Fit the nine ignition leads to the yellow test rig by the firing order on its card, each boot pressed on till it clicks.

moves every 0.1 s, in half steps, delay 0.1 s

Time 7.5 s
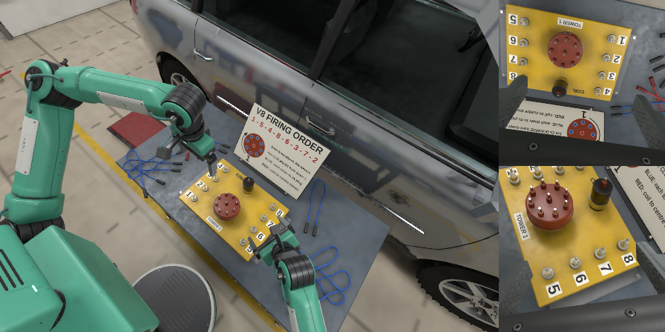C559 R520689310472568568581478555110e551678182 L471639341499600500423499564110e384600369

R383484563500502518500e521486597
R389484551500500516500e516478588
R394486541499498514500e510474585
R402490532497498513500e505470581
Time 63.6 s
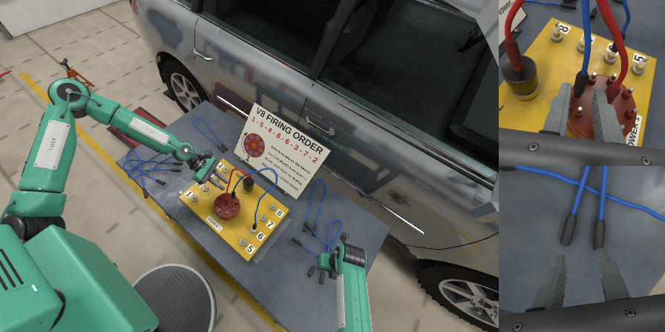C559 R586733281495599490597502477032e556654198 L488709357573558465457499410022e369627387

R516554479459530510500
R503546485469522510500
R497532490481512505500
R495514497
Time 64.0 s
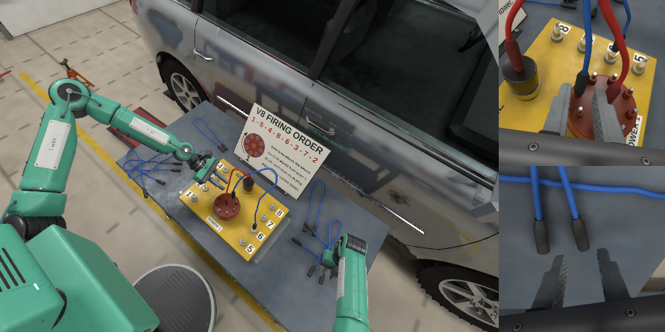C559 R589743277485593467591501459032e557658217 L488709357573558465457499410022e369627387

L496498498
R496498498500500500500
R497498500
hold
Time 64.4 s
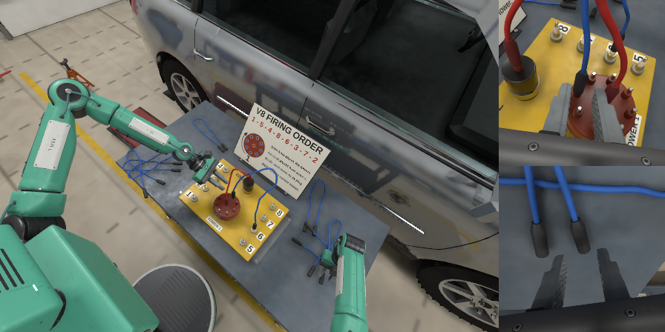C559 R589745277483592464591500458032e557659219 L487709357573558465457499410022e369628387

R497502500502498499500
R499508498506494498500
R499518498507494496500
R499534498
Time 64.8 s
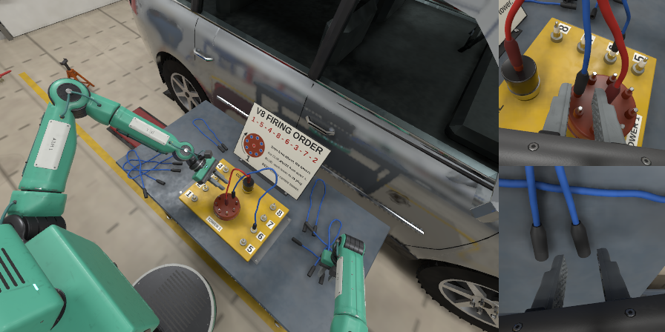C559 R589747277485593466592500460032e557659218 L488709357573558465457499410022e369628387

R497540497502498499500
R499534498
R497520500
R497508500
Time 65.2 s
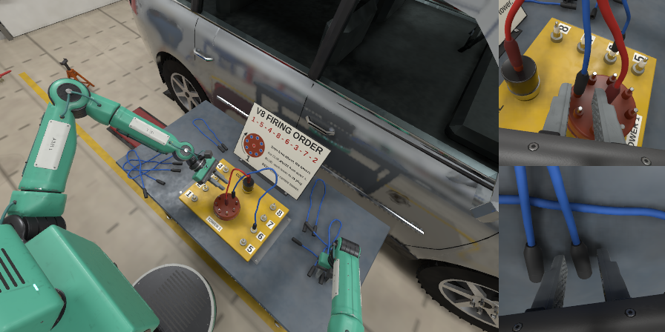C559 R589754277486593467592500461032e557663219 L488709357573558465457499410022e369628387

R497502500500500500468
hold
hold
hold
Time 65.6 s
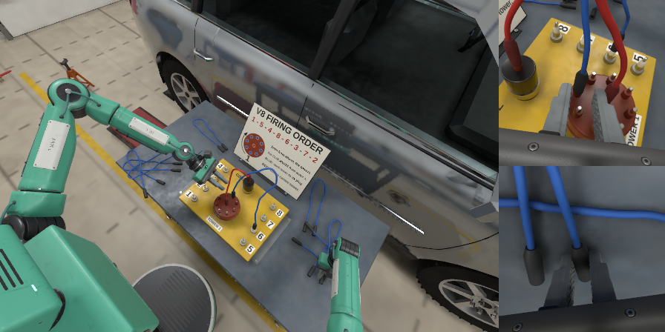C559 R589755277486593467592500461016e557663219 L487709357573558465457499410022e369628387

R496494498 L490492500
R496484498503500500500 L475482505
R497460500507498499500 L461474503500498497500
R498434501513492497500 L452474493499496496500
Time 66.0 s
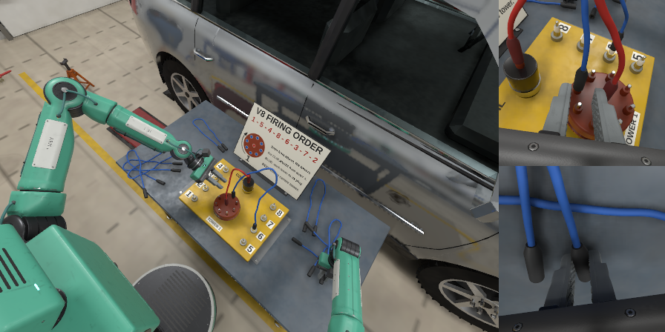C559 R589753277486594468592501461015e557663218 L485707358573558465457499410022e366626387

R504412505523486497500 L452478480496496495500
R506398508534482498500e497458430 L460484468493494495500
R509390511544478500500e493464420 L468490459493494495524
R510388512549474503500e489476418 L478494451492494496500
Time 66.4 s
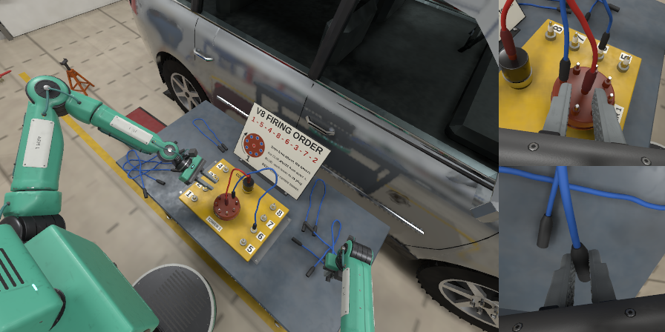C559 R590734278491599486596505472015e557655206 L476703353577554466461498408022e356626386

R511386514552474506500 L485498447491494495500
R511386514552476509500 L491500445491494495500
R511384514553476511500 L495502447491494495500
R511384514551478512500 L499502446491494495500
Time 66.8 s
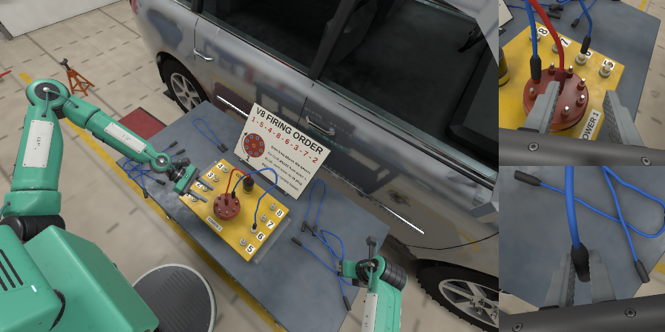C559 R593711281485597521598517495015e555652190 L473703342580550466465493407046e353629388

R511382514551480515500 L504504445492494496500
R510382512550480516500 L507502445493494495500
R513382510548482517500e500494503 L511502447493494495500
R508380509547482519500e503490516 L514502447493494495500
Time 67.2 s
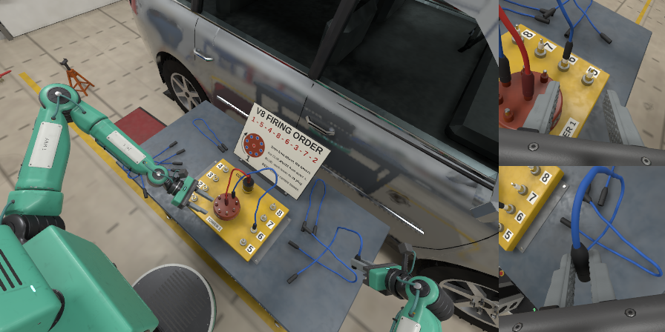C559 R596686284469581551595525518015e553652184 L475704330583545468469489406046e357635390

R503378510547482519500e505490525 L515500449495494494500
R498378507546482521500 L516500450496494495500
R497374505543484524500 L518498449498494494500
R495378504539486528500 L520500449498494494500
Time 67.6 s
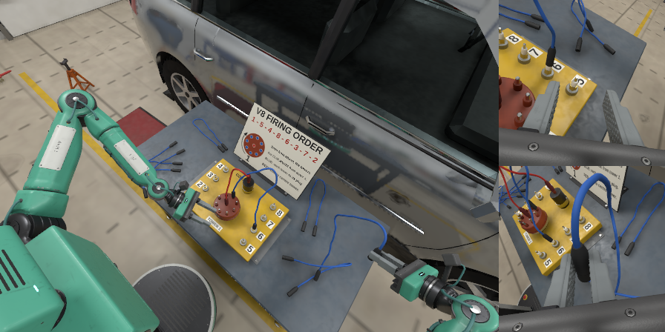C559 R597663286454558567589529536015e554650187 L478704321586542469473487405046e366641391

R494380502532488526500 L523498452501494494500
R490380500524490519500 L524498454502496496500
R483384498516494513500e502464534 L524498454502496496500
R476390496508498506500 L527496454503494495500
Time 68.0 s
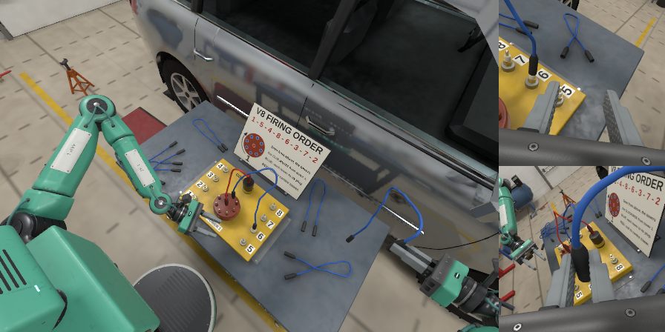C559 R597635286439530573579534552015e555648196 L484705310588539473476488404046e380645390

R466404494 L527494454503494495500
R460428492501500502500 L530496457505494496500
R450452490 L534494459506494495500
R440478487 L534494459506496495500
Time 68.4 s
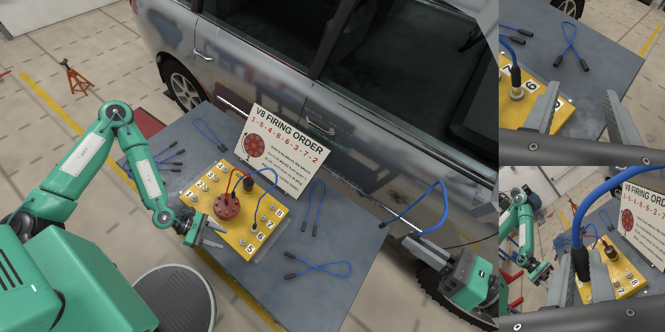C559 R590617285438527573578534553015e554641196 L491704300590537478480491402046e396647386

R429494483 L534492459505496496500
R418502482 L533490462505494496500
R407506481 L536488465506494495500
R401510481 L537488467505494496500
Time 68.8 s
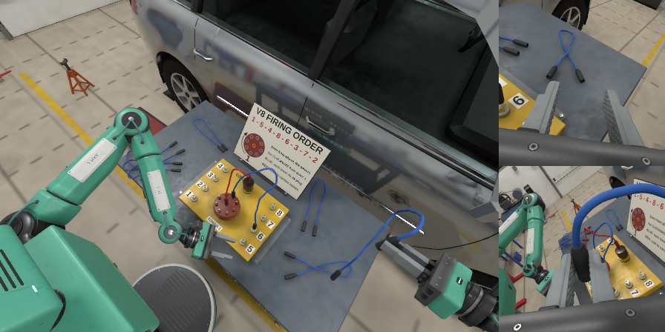C559 R577617282438527574578535553015e552645183 L498703293592535482483495402046e410647379

R394512479 L539486468505494496500
R391512478 L539488468505494496500
R391512478 L540484470503496495500
R397512479 L540484473502496496500
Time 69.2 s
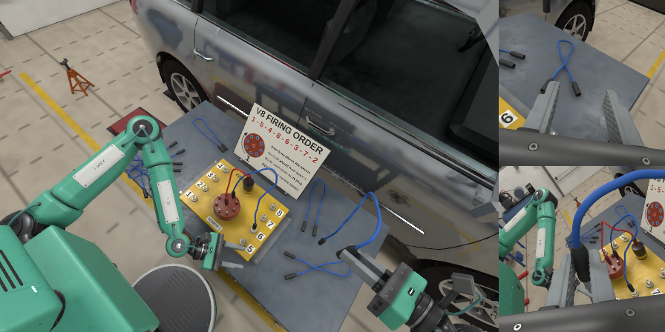C559 R556619278438527574578535553015e547650168 L507701286594533488487499401046e422647372

R404510481 L538484477500496497500
R414508483 L536484481500496497500
R426508486 L525488487
R434506487
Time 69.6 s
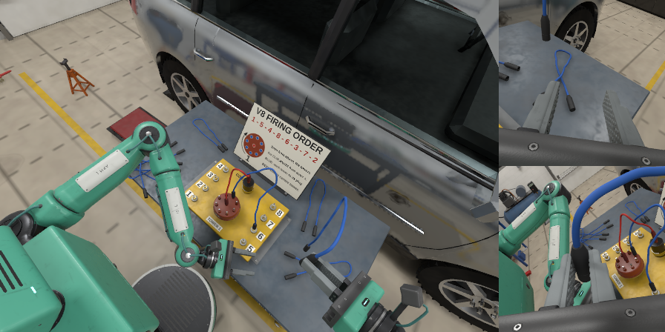C559 R536622274438527574577535553015e541654158 L516698281595531491490500400046e430646365

R444504489 L499496498
R454502491
R466502494
R476500496
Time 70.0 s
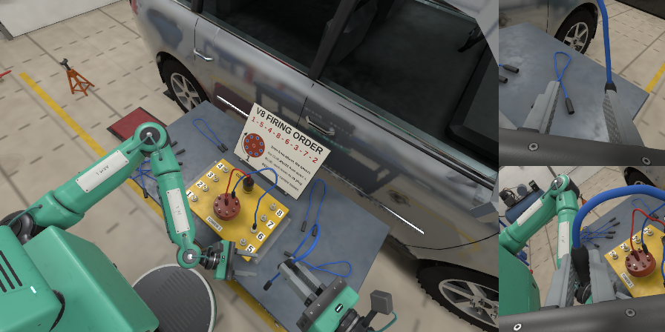C559 R524623271438527573577535553015e538656154 L517697280595531491490500400046e431646364

R485500497
hold
hold
hold
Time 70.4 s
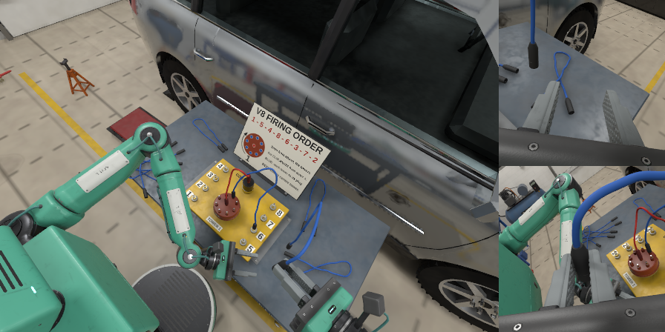C559 R522624271437527573577535553015e538657153 L517697280595531491490500400046e431646364

hold
R497498500502500499500
hold
hold
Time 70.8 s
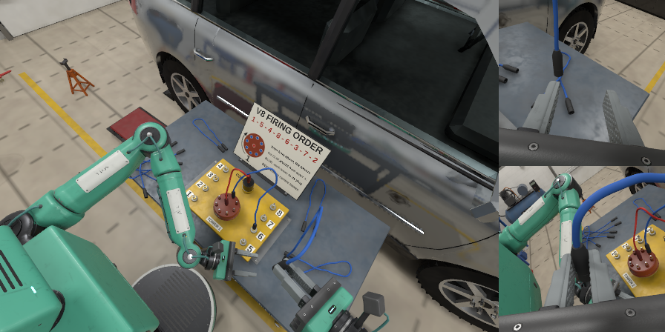C559 R522624271438527573577534553015e538657153 L517697280595531491490500400046e431646364

hold
hold
hold
hold
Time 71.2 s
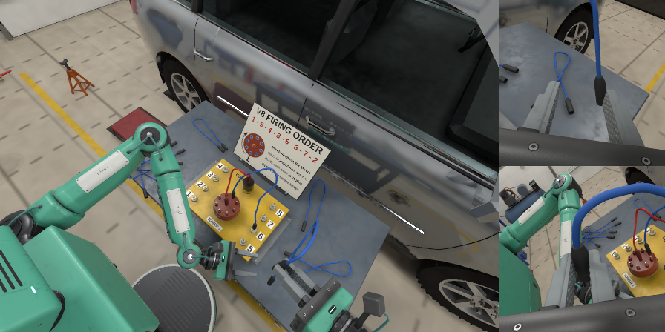C559 R522624271438527573577534553015e538657153 L517697280595531491490500400046e431646364

hold
hold
hold
hold
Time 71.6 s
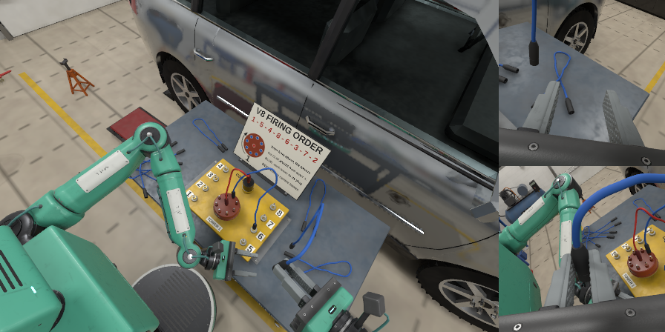C559 R522624271438527573577534553015e538657153 L517697280595531491490500400046e431646364

hold
hold
hold
hold
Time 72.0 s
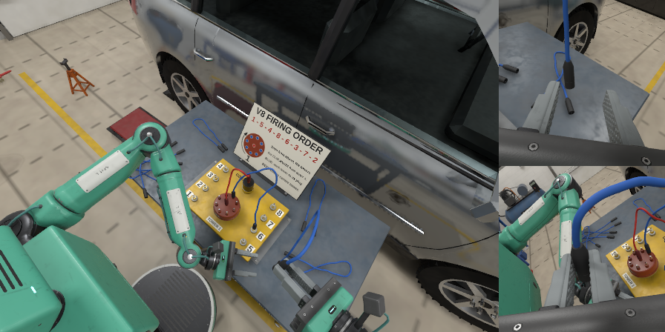C559 R522624271438527573577534553015e538657153 L517697280595531491490500400046e431646364

hold
hold
hold
hold
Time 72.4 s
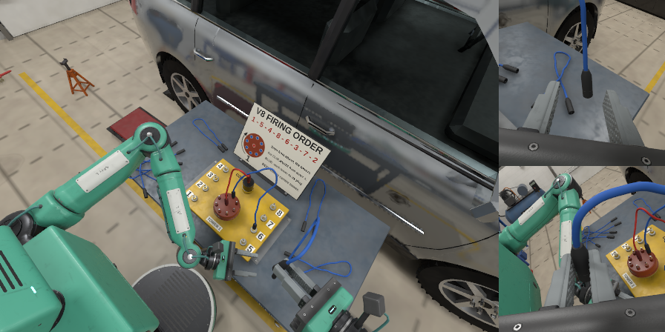C559 R522624271438527573577534553015e538657153 L517697280595531491490500400046e431646364

hold
hold
hold
hold
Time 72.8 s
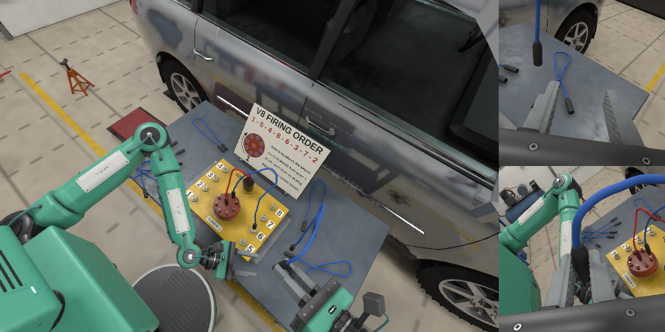C559 R522624271438527573577534553015e538657153 L517697280595531491490500400046e431646364

hold
hold
hold
hold
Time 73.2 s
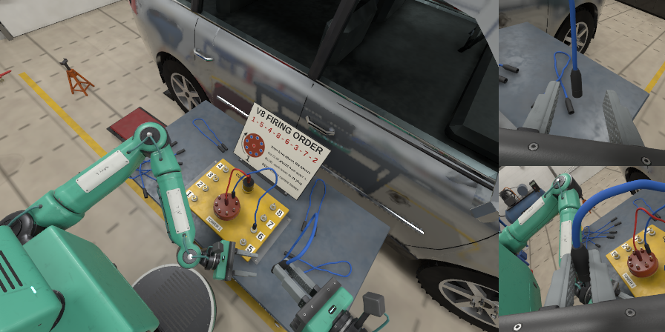C559 R522624271438527573577534553015e538657153 L517697280595531491490500400046e431646364

hold
hold
hold
hold
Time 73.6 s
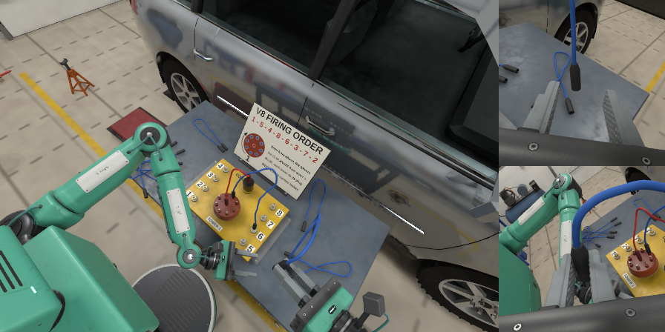C559 R522624271438527573577534553015e538657153 L517697280595531491490500400046e431646364

hold
hold
hold
hold
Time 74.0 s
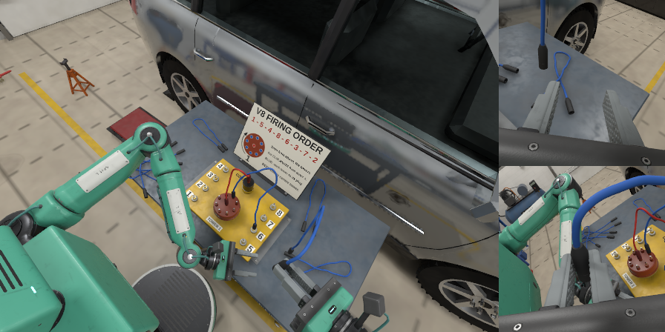C559 R522624271438527573577534553015e538657153 L517697280595531491490500400046e431646364

hold
hold
hold
hold
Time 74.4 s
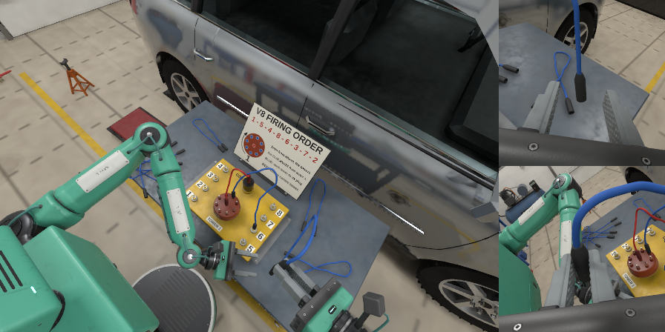C559 R522624271438527573577534553015e538657153 L517697280595531491490500400046e431646364

hold
hold
hold
hold
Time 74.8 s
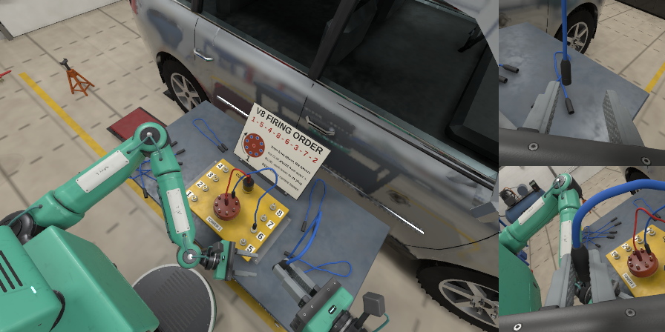C559 R522624271438527573577534553015e538657153 L517697280595531491490500400046e431646364

hold
hold
hold
hold
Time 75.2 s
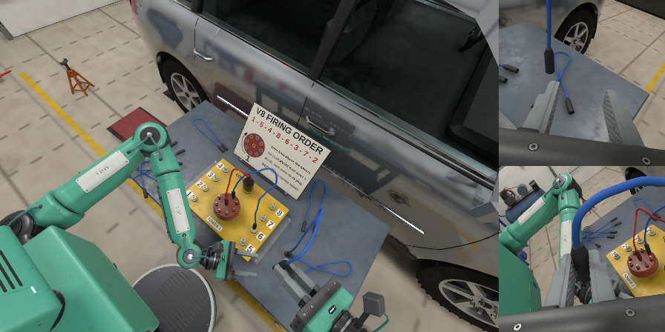C559 R522624271438527573577534553015e538657153 L517697280595531491490500400046e431646364

hold
hold
hold
hold
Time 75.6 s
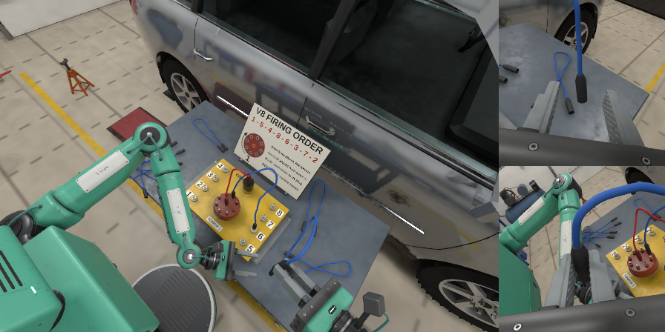C559 R522624271438527573577534553015e538657153 L517697280595531491490500400046e431646364

hold
hold
hold
hold
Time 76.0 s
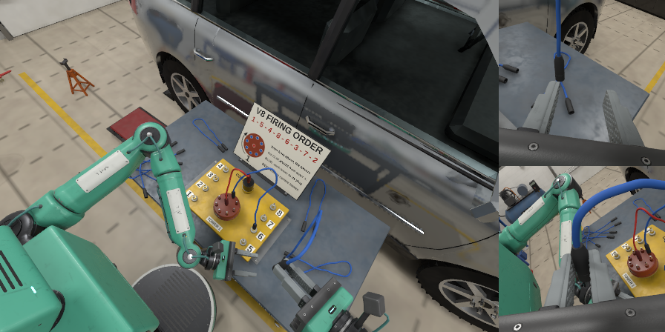C559 R522624271438527573577534553015e538657153 L517697280595531491490500400046e431646364

hold
hold
hold
hold
